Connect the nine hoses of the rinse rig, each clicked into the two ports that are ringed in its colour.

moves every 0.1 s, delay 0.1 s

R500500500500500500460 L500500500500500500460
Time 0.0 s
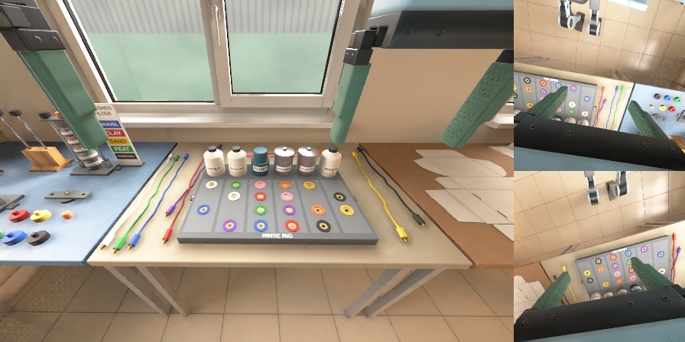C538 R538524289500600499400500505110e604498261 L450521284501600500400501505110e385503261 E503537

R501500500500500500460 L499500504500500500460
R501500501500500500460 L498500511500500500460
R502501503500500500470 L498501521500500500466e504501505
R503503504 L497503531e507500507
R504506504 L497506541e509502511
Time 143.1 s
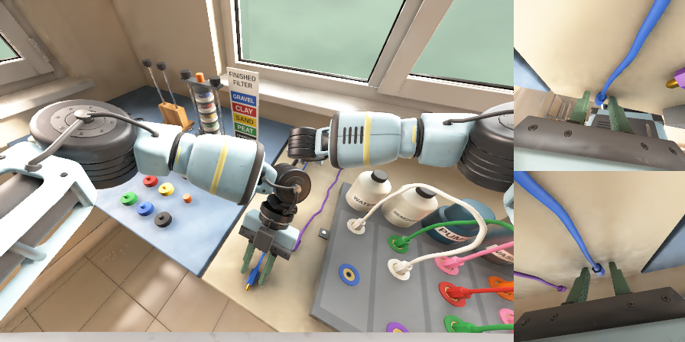C548 R549608362536573558415500552035e589537291 L501607266468573440589500453033e446539295 E500548

hold
hold
hold
hold
hold
R502497500 L500501499
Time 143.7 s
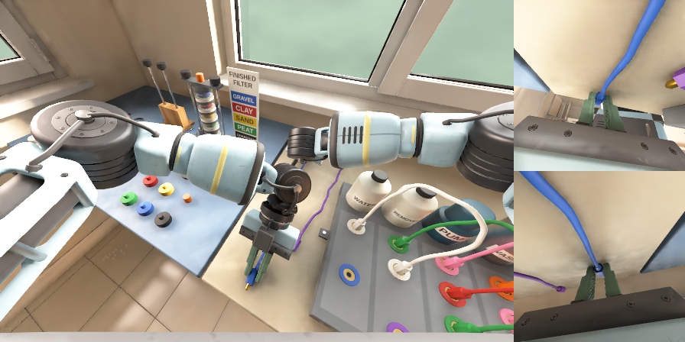C548 R548608362536573558415500552016e589537291 L501607266468573439589500454016e446540294 E500548

R502489499 L500498499
R500476499 L500493500
R499466499 L500487501
R499457497499500501500 L501484503501500499500
R498452495498501502500 L502482504502500498500
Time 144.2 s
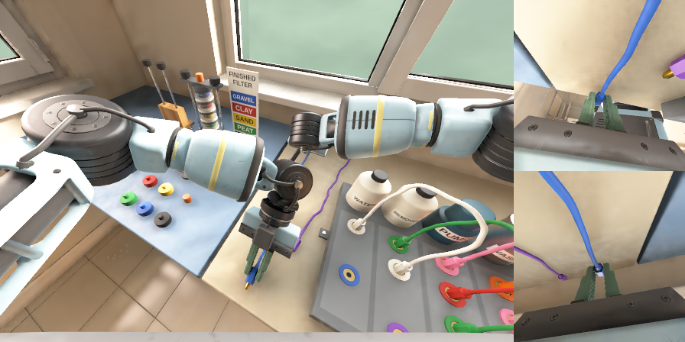C548 R549597361536573558415501552016e590532289 L501603266468573440589500453016e445538294 E500548

R499450493495502503500 L501482507505500497500
R500451491493504504500 L499482509508501496500
R504453489491508506500 L496483511510503495500
R507456487490511508500 L493483513510504495500
R508461486490512508500 L492485514510504494500
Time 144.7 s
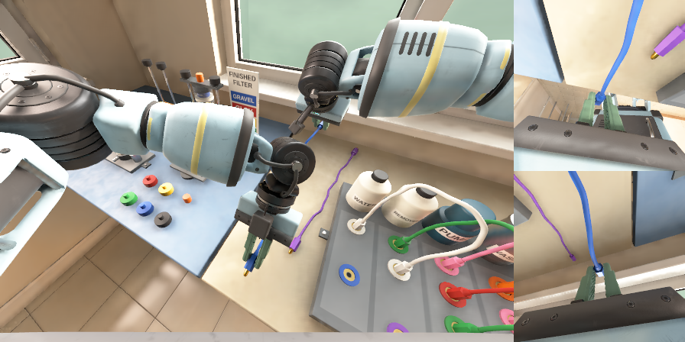C548 R549571356534583545420500560016e593519286 L500594270473583451587500451016e441529294 E500548

R509467486491514507500 L491487514510504494500
R509470486492515507500 L491489515509505495500
R509472486493515508500e501486494 L492490516509505495500
R509474486493514508500 L494490517509505494500
R509475487494514508500 L496490517509505494500
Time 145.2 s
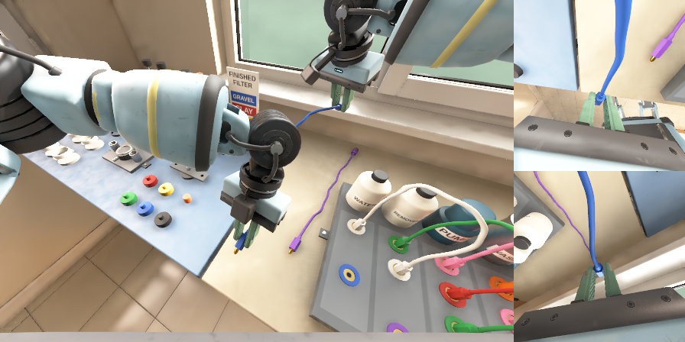C548 R554553349530593523438500578016e594511283 L496588279479593469583500444016e432520292 E500548

R509477487494515509500 L497491518508505494500
R509479487495515509500 L498492519508505494500e489489495
R509480488495514509500 L500493520508505494500e490492496
R508481488496514509500 L501493520508505494500e491495497
R507483488496515510500 L502494520508504494500
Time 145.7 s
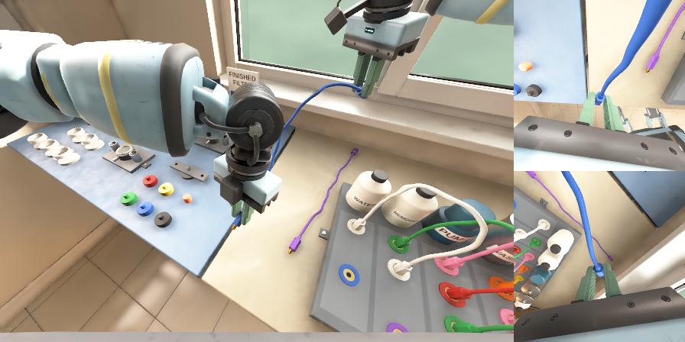C548 R559541342517598507461500592016e597507280 L495583289488598485577500436016e426515289 E500548

R508485489497515510500 L504494520509505493500
R507487489497514510500 L505495521508505493500
R507488489498514510500 L506495521508505493500
R506491491499513510500 L505497519507504493500
R505493492499512509500 L505497517506504494500
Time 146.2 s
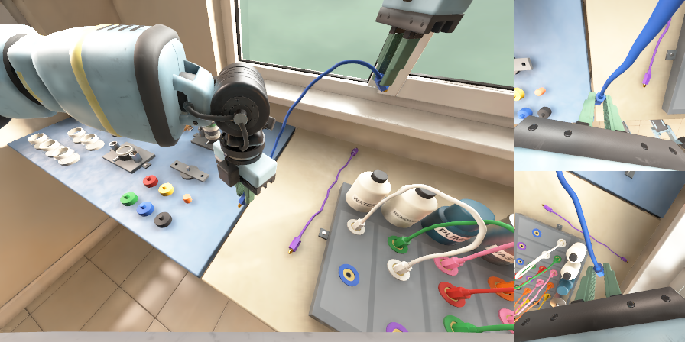C548 R563534336500600500488500599016e603507276 L497580300500600501571500430016e421515288 E500548

R503496494499509506500 L505498514505503495500
R502497495500507505500 L505499510503502496500
R501498497500505504500 L503500507502501498500
R501499498500503503500 L502500505502501499500
hold
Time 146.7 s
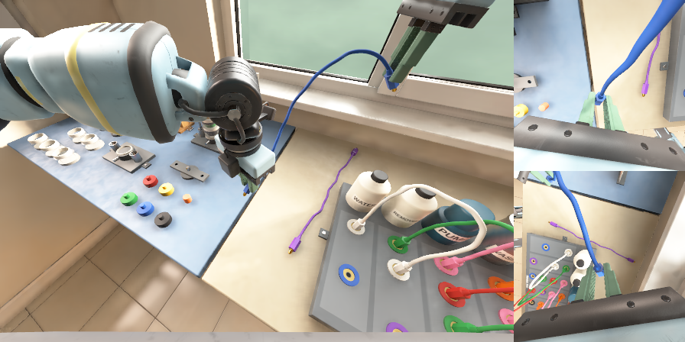C548 R564532333489599500502500600016e609508273 L500580306508599507568500427016e419516288 E500548

hold
hold
B497502497
B490506487
B479513473
B468520459
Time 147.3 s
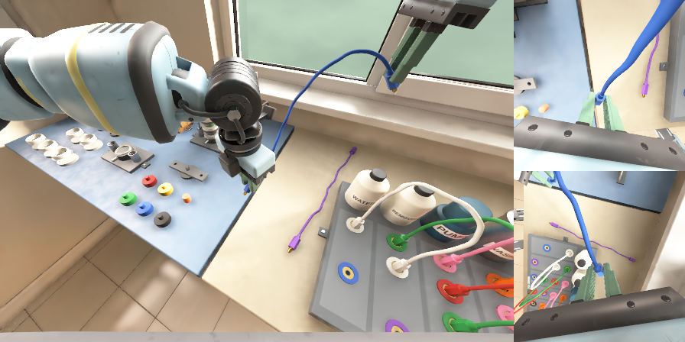C548 R564532333488599500503501600016e609508272 L500580306508599508568500427016e419516288 E500548

B459526448
L499498498 B453531439
B450534434
B448535431
L499500500500500499500 B448535431
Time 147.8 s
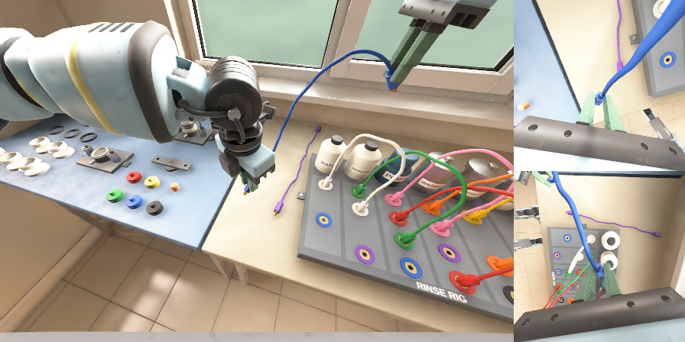C548 R564532333488599500503500600016e609508273 L500580306508599508568500427016e419516288 E500548

B450534434
B455530441
B463525451
B471518462
B481511475
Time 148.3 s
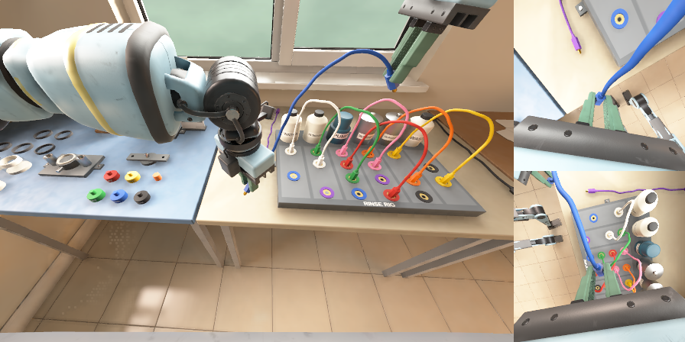C548 R564531333488599501503500600016e610508274 L500580307509599508568500427016e419517289 E500548

B492505489
hold
hold
hold
hold
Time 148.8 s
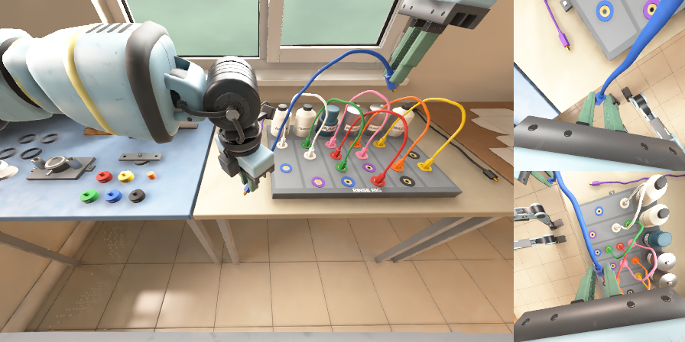C548 R564532333488599500503500600016e609508272 L500580306509599508568500427016e419516288 E500548

hold
hold
hold
R501500499500502501500 L501500503501501499500
R501499497500504503500 L503499506502501498500
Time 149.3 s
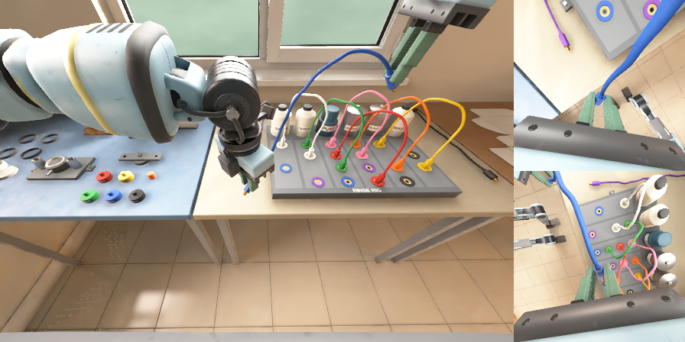C548 R564532333488599500503500600016e609508273 L500580307509599508568500427016e419516288 E500548

R502500495500507505500 L505499510503502496500
R503501494501509507500 L507500514505503495500
R503504493501512509500 L509501517506504494500
R503506492502514511500 L511500519506505492500
R503508492502515511500 L512501521507505491500
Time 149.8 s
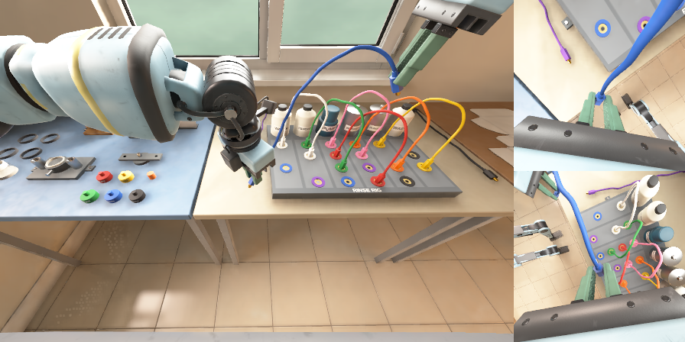C548 R565532330479598504517500598016e616511269 L503580313517598514564500423016e418518289 E500548

R503509492503515510500 L513502521507505492500
R502512493504515510500 L513502520507505492500
R502513493504514510500 L514502519506505491500
R501515493504514510500 L514502518506504491500
R500515493505515510500 L513503517506504491500
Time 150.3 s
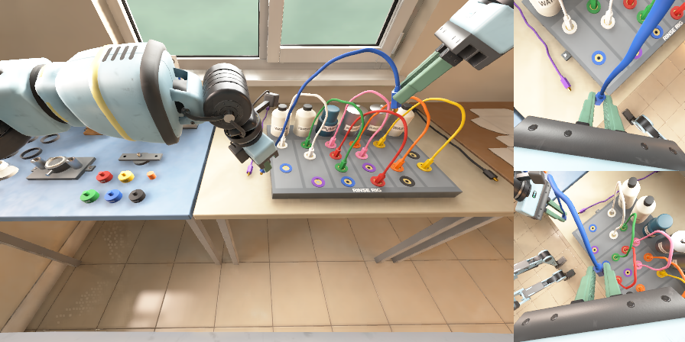C548 R567538326463591518544500590016e629519259 L510580324534591523557500418016e417525290 E500548

R499517494506515509500 L513503517506505491500
R499518494506515508500 L514503517506505491500
R498520495507514508500 L514503516506505491500e502510502
R497521495507514508500 L514503514506505491500e499512501
R497522494507515508500 L513504513505505491500e501516502
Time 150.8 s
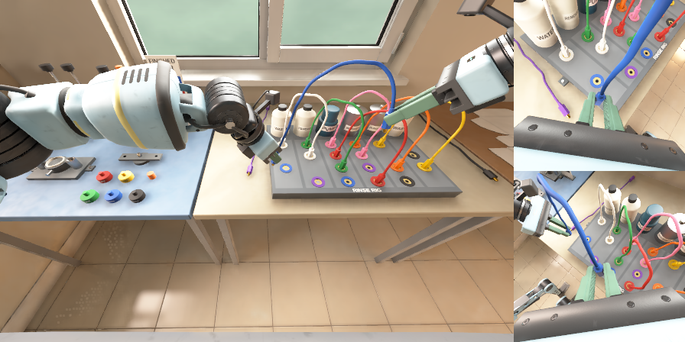C548 R567548323457581539567500574016e639527246 L518582333551581529549500413016e417531291 E500548

R496524495508515507500 L512505513505505491500e502516502
R495530496508515505500 L513505512504505491500
R495537497506515504500 L513506510503505493500
R500544501504512503500 L509507508502504496500
R506547506502508502500e503511497 L505507505501502498500
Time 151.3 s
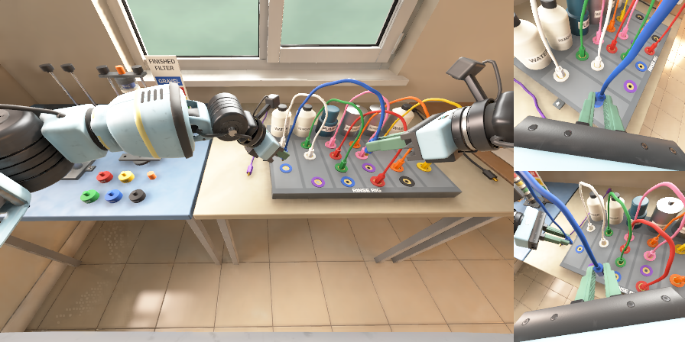C548 R564563321463570561585500552016e644535237 L525585339565570529541500409016e418540292 E500548

R510543509 L502507502
R512536510 L501506501
R512529509 L500504500
R510523507 L500504500
R507515505
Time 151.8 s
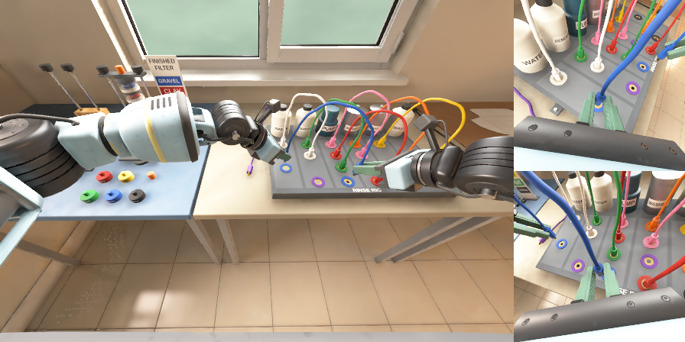C548 R569585325466568565589501546016e644540236 L526588341567568529539500408016e419543292 E500548

R504509504 L500502500
R502504502
hold
hold
R500500500
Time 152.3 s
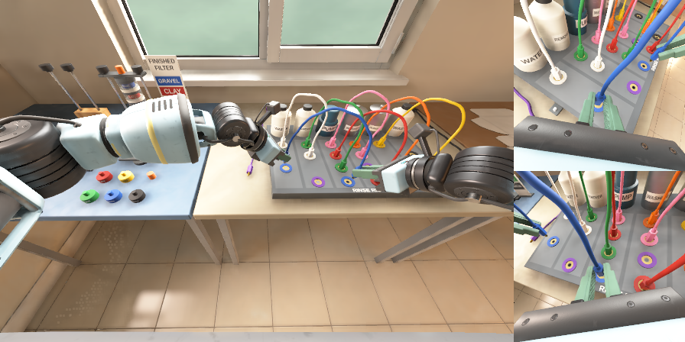C548 R571589326466568565589500546016e644541236 L526589341567568529540500408016e419543292 E500548

hold
R499503501 L501502499
R498506503 L502505499
R497509503 L503508499
R498510502500501499500 L503510500
R498509501 L502509500
R499508501500500500500 L501508500
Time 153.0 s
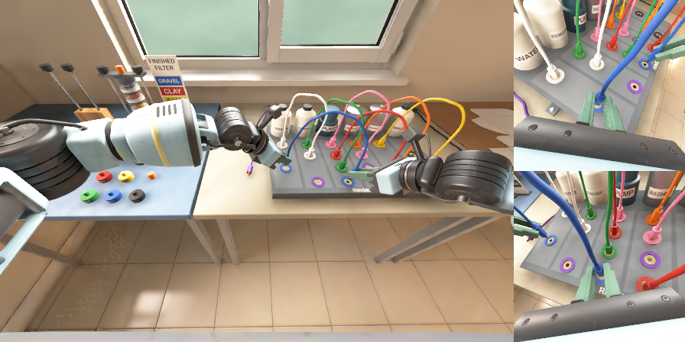C548 R570593328467569565589500546016e644542238 L527592340567568529540500408016e420545292 E500548

R500507501 L501506500
R500505500 L500506500
R500504500 L500504500
R500505499 L500503500
L500503500
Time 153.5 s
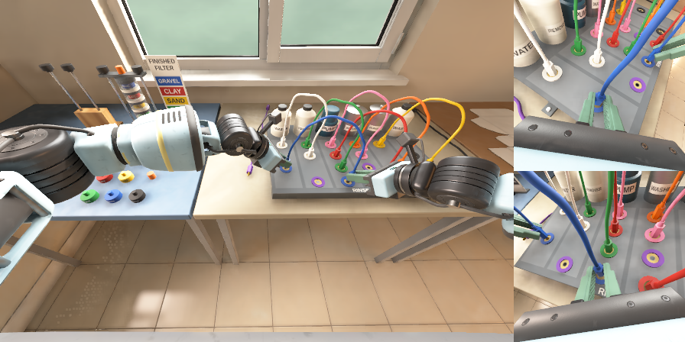C548 R570596328467568565589500546016e643543239 L527595341567568529540500408016e420547293 E500548

hold
R500505500
hold
L500504500
R501508499 L499507500
R501512499 L499510500
R501514499 L499513500
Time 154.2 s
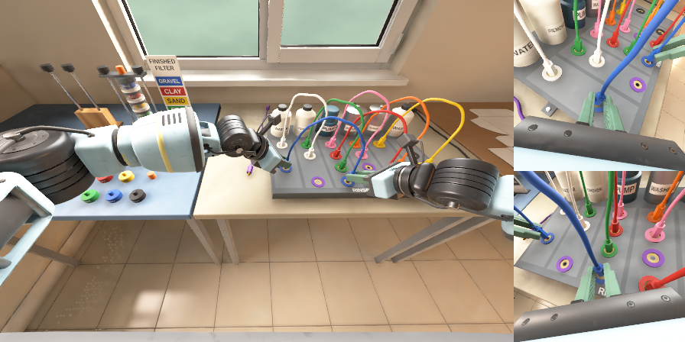C548 R570596328466567566589500546016e643544239 L528595341568567529540500408016e420548293 E500548

R501517499 L499517500
R501518499 L498520500
R501521499e498501505 L497521500
R501524499 L497525500
R501527499 L497528500
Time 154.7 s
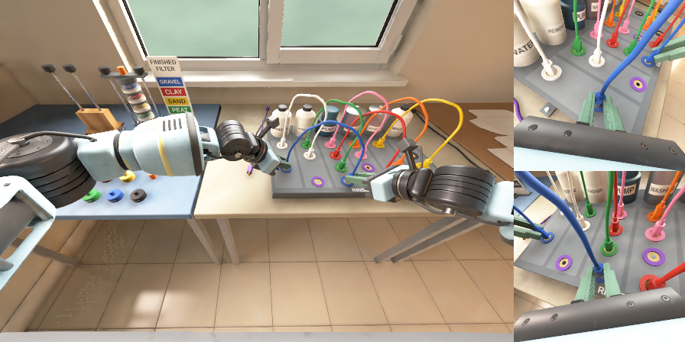C548 R570597329466565568589499546016e644545239 L528597342570565531540501408016e420550293 E500548

L497528500
L497527500496500505500
hold
hold
R501516500 L498517500
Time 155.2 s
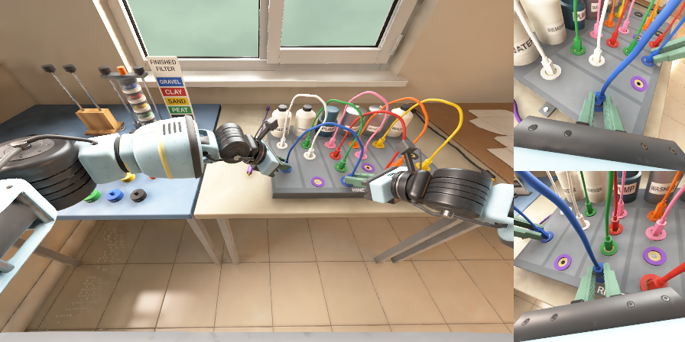C548 R570598329466564568589499546016e644545239 L528598342571564531539501408016e419551293 E500548

R500510500 L499510500
R500504501 L500504500
R500500501 L500499500e504491502
L500498500
R500499500 L500498500
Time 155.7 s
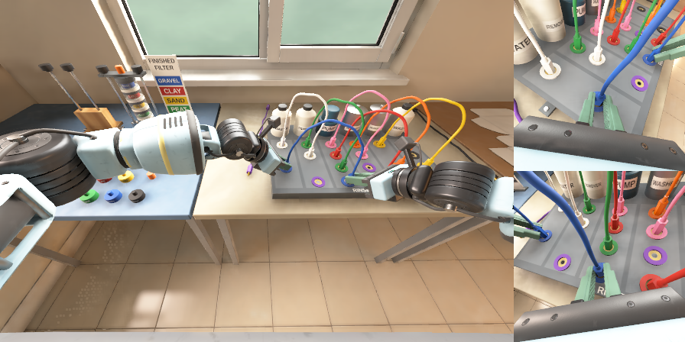C548 R570598327467568565589500546016e643544239 L528597340568568529539500408016e420548292 E500548

hold
hold
R500499500500500500514 L500498500500500500514
hold
hold
hold
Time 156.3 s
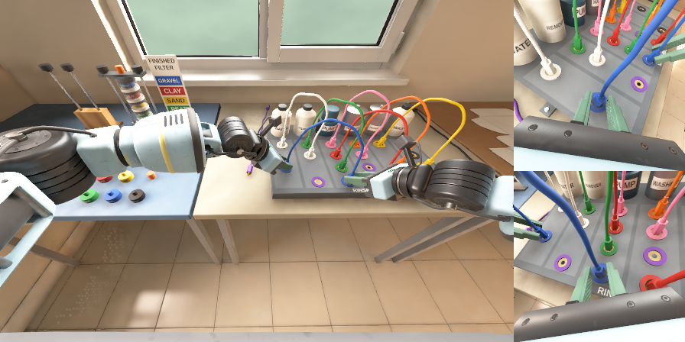C548 R570597328467569565589500546030e643544239 L528596341568568529539500408030e421547292 E500548

R501498498 L498501499
R502492495 L495501498
R504484492 L491499496
R506475488 L487498494
R508467484 L484497493
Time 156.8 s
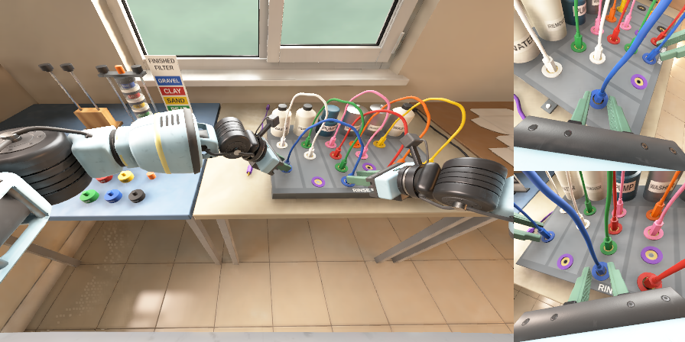C548 R571594326467569565589500546030e644543237 L526596340567568529539500408030e418547292 E500548

R509460481 L481497491
R509455480 L480497491
R509453480 L480497491
R509453482 L481496491
R509453485499499500500 L483496492
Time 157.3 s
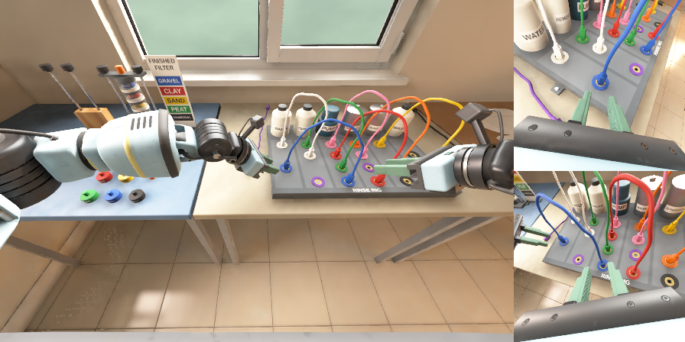C548 R576572316467568565589500546030e647540224 L516594335567568529540500408030e408546289 E500548

R507452490498497499500 L486496494499500502500
R506451496496494497500 L488496495498499505500e495488498
R505455500494491496500e496482520 L491496495497498507500e500484501
R503462503492488495500 L492497496495496509500
R503471505491487494526 L494498496495496510526
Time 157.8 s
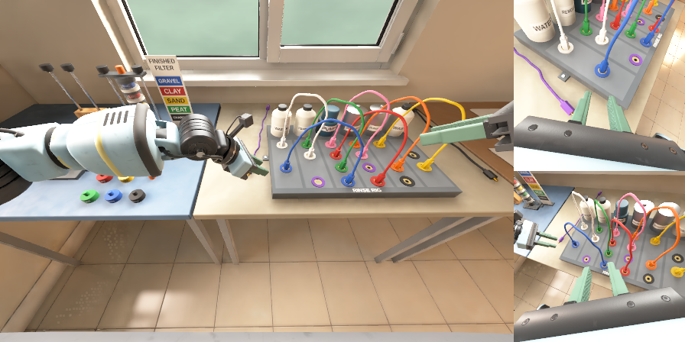C548 R580546311464573558585500553030e647534225 L508592332563573528541500409030e403542286 E500548

R503481506491486493500 L494498496495497510500
R503487507491486492500 L493499495494497511500
R502491508492486492500 L493498494494496511500
R502495509492486491500 L493499494495496510500
R503499509493486491500 L493500493495496510500
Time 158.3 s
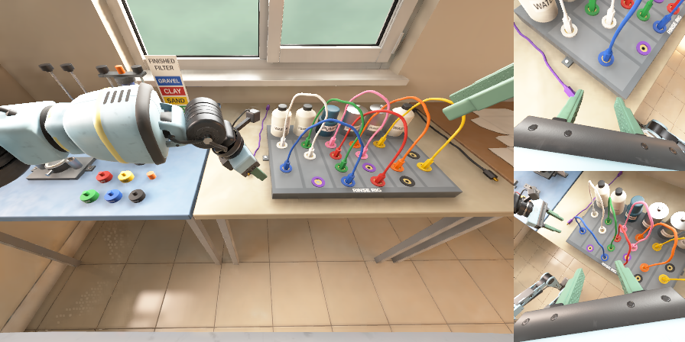C548 R581535314462586535568500573056e641525240 L504591329545586524547500412056e408534288 E500548

R503501510493486491500 L492500492494496510500
R503501512494486490500 L492499491494496510500
R503500513495486490500 L493500490494497510500
R502500514495486489500e481486522 L492500489494497510500
R502500515495486489500 L493500487493496510500
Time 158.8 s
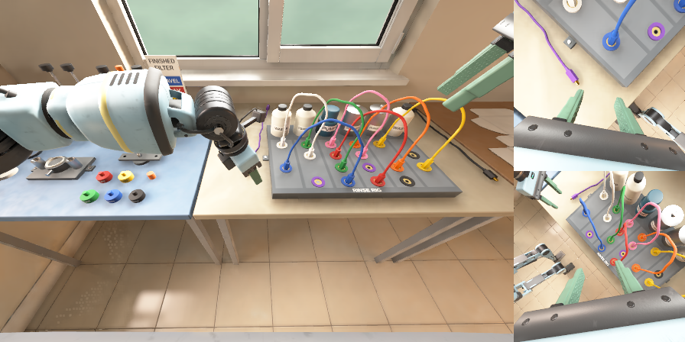C548 R582535320472595514545500589056e633519253 L500591325527595517553500415056e413529290 E500548

R501499515496486489500 L493500487493496509500
R501500515497487490500 L494500487494497509500
R501501514498489490500 L495500488495497508500
R500502512499491492500 L496499489495497507500e510492501
R499502510499492494500 L497500491496498505500
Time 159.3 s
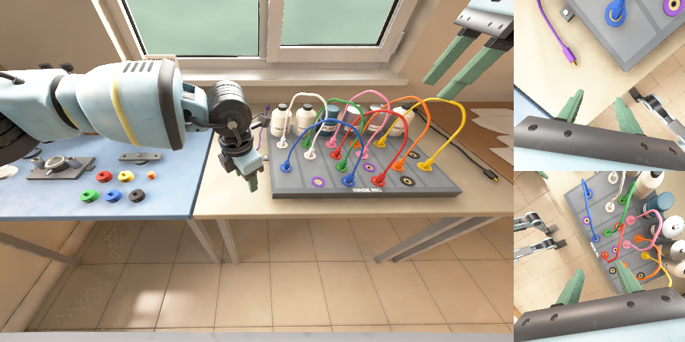C548 R583534328489599502522500598056e622513264 L497591318509599507558500419056e418525290 E500548

R500501508499494495500 L498500494497499504500
R500501506500496496500 L499501495498499503500
L500500497499499501500
R500500501
R500500500500500500500
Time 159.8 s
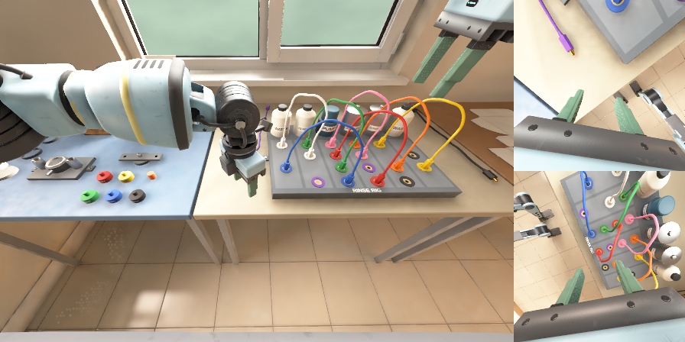C548 R583536332497600500512500599056e617512268 L496591314502600502560500420056e421524291 E500548

hold
hold
B501499501
B504496505
B509491511
B514486517
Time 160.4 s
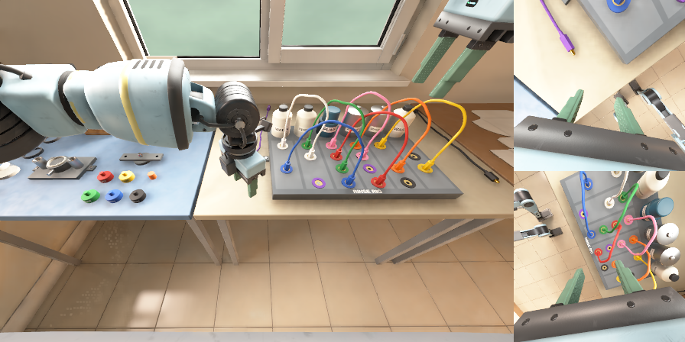C548 R583535332497600501512500599056e618512268 L496591315503600502561500420056e421524291 E500548

B518482522
B521478527
B525474532
B529472536
B532469539
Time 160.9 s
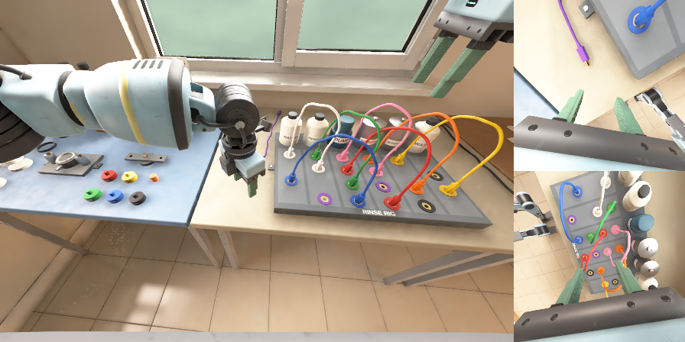C548 R583535332497600501512500599056e617512266 L496591315503600502561500420056e421524291 E500548

B533467541
B535466544
L500500500 B536465545
B537464545
B537464545
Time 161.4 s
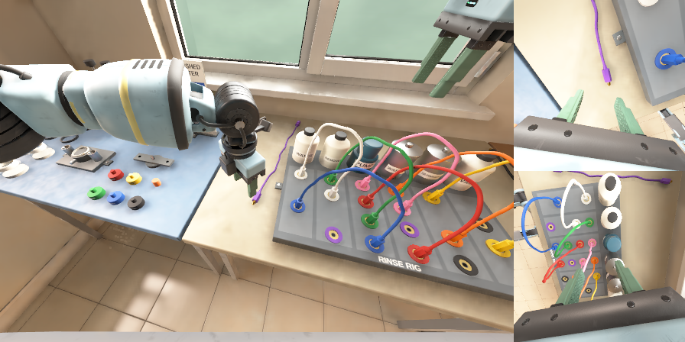C548 R583536332497600500512500599056e617512265 L496591315503600502561500420056e420524290 E500548

B536465545
B534466543
B532468540
B530471537
B527474534
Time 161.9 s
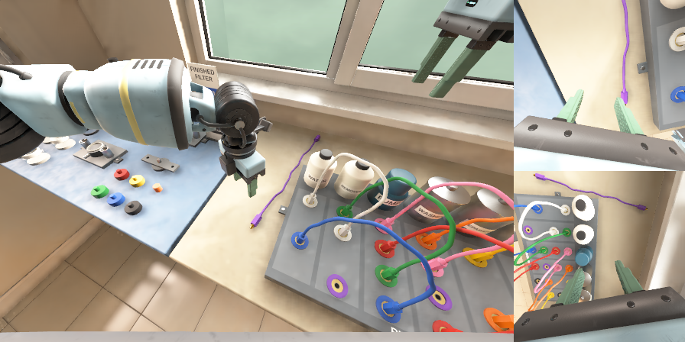C548 R583536332496600500512500599056e617512265 L496591315503600502561500420056e420524290 E500548

B523477530
B519480524
B515484519
B511489514
B507494508
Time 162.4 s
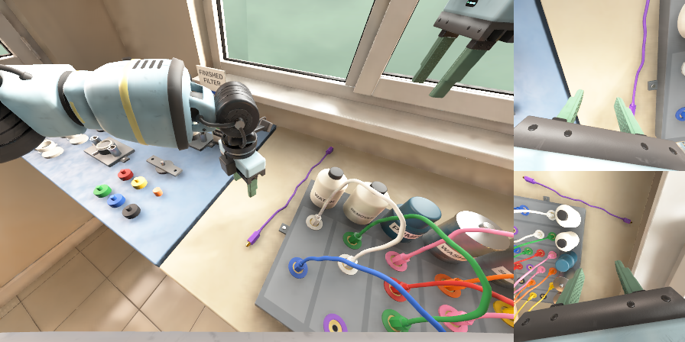C548 R583536332496600500512500599056e617512267 L496591314503600502561500420056e420524290 E500548

hold
hold
hold
hold
hold
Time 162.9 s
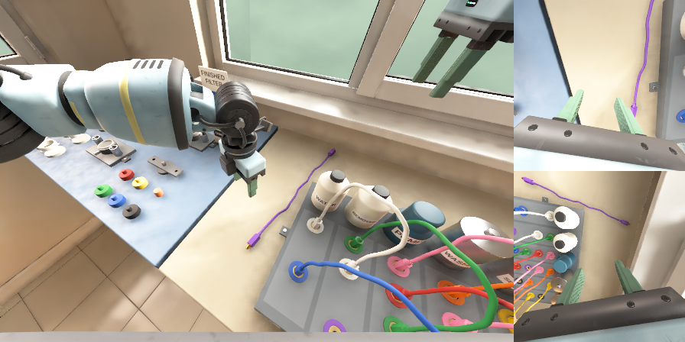C548 R583536332497600500512500599056e617512269 L496591315503600502561500420056e421524291 E500548

R500501503500498499500 L500500498499500501500
R499501505500496497500 L499500495498499502500
R499503509499494494500 L498500492497498504500
R498505513499491492500 L497500490496498506500
R497507517500489491500 L498500487494498508500
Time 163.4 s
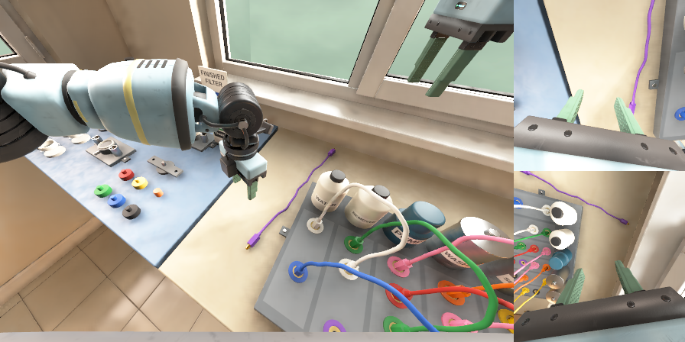C548 R582537335503600499505500600056e615511270 L495591312498600498562500421056e422524291 E500548

R497509520501487490500 L499501484493497509500
R496512521501486489500 L500501483493497509500
R495514521502486488500 L500501483492498508500
R494515521503486488500 L501501483492498508500
R494517522503487489500 L502501483492498509500
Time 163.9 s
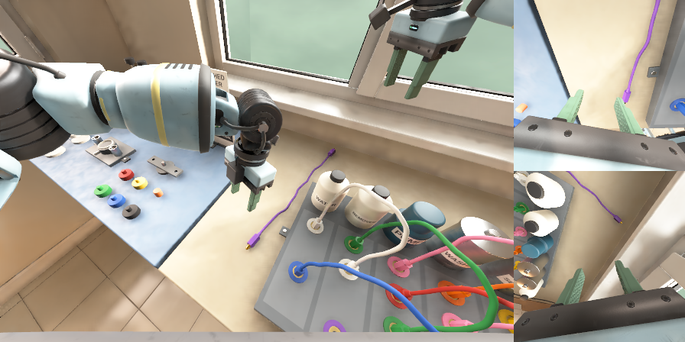C548 R580543346522597505480500598056e605511277 L495592303483597485565500424056e429523292 E500548

R494519521503487489500 L503502483492498509500
R494521520504487489500 L503502485492498509500
R493522520505486489500 L503502486492498509500
R493524519505486490500 L504502486492497508500
R493527517506486490500 L505502487492497508500
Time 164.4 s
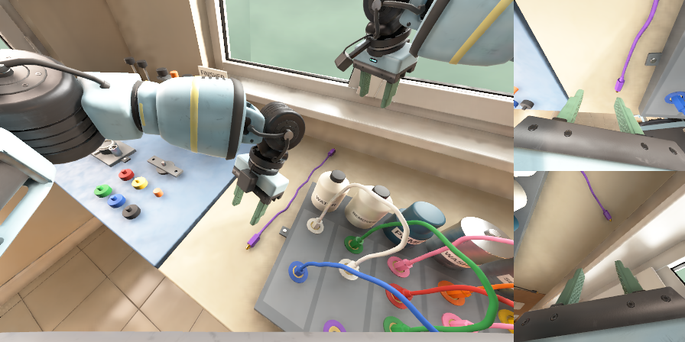C548 R577554357539590519456500590056e599515282 L496593295468590470568500427056e439526293 E500548

R492528516506486490500 L505502488492498508500
R493531514506486491500 L505502488492497508500e518504499
R493534513507487492500 L504503489493497508500e519501498
R494540512507488492500 L504502491493497507500e519501498
R494544511506489493500e500517504 L504502492494497506500e515503498
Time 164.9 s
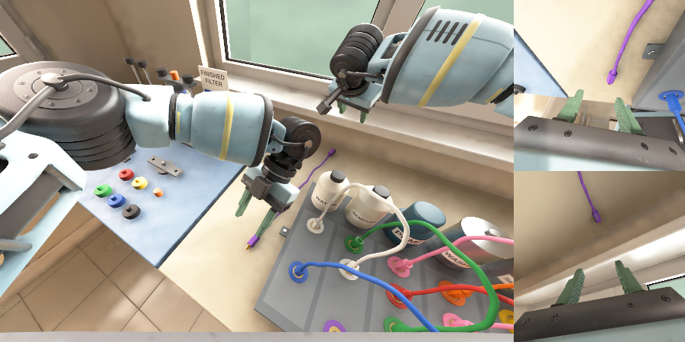C548 R573571365546579540435500576056e599521284 L499594288457579456572500431056e449528293 E500548

R496543508504492496500e499516504 L503503494496498504500e511504499
R497538505503496498500 L502503496497499502500e506502499
R499532502 L501503498e503503500
R499524501
R500517500500500500500 L500501500
